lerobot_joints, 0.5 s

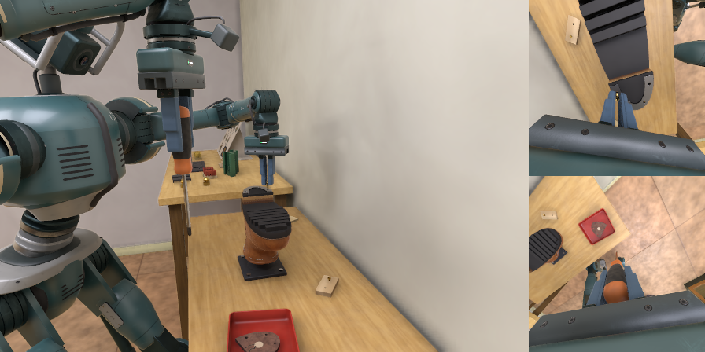R joints 123 36 -91 94 -61 105 -124, 421 -152 408, 0 1 -100, 10 -99 -1, 27. L joints 97 63 -86 112 -83 98 140, 414 283 242, -1 0 -100, -100 0 1, 7. Torso joints 329. Base. Camera 685 -585 469, -30 93 -23, 95 30 -3
{"right_j1.pos": 122.8, "right_j2.pos": 36.3, "right_j3.pos": -91.2, "right_j4.pos": 94.3, "right_j5.pos": -61.4, "right_j6.pos": 105.4, "right_j7.pos": -124.2, "right_grip.pos": 25, "left_j1.pos": 96.9, "left_j2.pos": 62.9, "left_j3.pos": -86.1, "left_j4.pos": 111.9, "left_j5.pos": -83.0, "left_j6.pos": 98.4, "left_j7.pos": 139.5, "left_grip.pos": 7, "t1.pos": 329.2, "forward.pos": 0.0, "left.pos": 0.0, "turn_left.pos": 0.0}

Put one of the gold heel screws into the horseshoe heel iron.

{"right_j1.pos": 122.8, "right_j2.pos": 36.3, "right_j3.pos": -91.2, "right_j4.pos": 94.2, "right_j5.pos": -61.3, "right_j6.pos": 105.5, "right_j7.pos": -124.2, "right_grip.pos": 0, "left_j1.pos": 96.4, "left_j2.pos": 62.9, "left_j3.pos": -86.3, "left_j4.pos": 112.2, "left_j5.pos": -83.5, "left_j6.pos": 97.7, "left_j7.pos": 139.7, "left_grip.pos": 4, "t1.pos": 329.3, "forward.pos": 0.0, "left.pos": 0.1, "turn_left.pos": 0.0}
